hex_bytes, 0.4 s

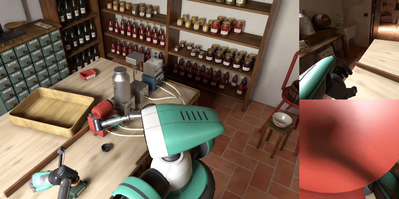R -211 1148 1211, 16 91 38, 65 -38 65, 14, tips 11 31 125, 21 59 126, 3 59 128, -14 59 124, -28 52 109. L -475 972 672, -27 84 47, 95 15 27, 32, tips 15 -23 125, 21 -70 125, 4 -70 125, -12 -70 122, -27 -73 109. Base. Camera 1192, 0 61 79, 100 0 0

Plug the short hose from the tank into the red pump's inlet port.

81F8057FF7F983E7F2FFD800800800800800800800800800800800800800800800800800800800800800AA9800800800800800800800800800800800800800800800800800800
